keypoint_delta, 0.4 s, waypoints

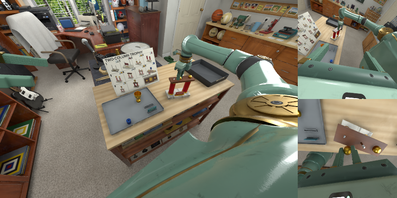R 207 412 553, -1 100 0, 71 1 70, 23. L -268 131 203, 85 37 39, 47 -15 -87, 110. Camera 619, 0 76 65, 100 0 0

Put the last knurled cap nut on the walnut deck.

R472507524520501516487500484 L499501500500499501500499501
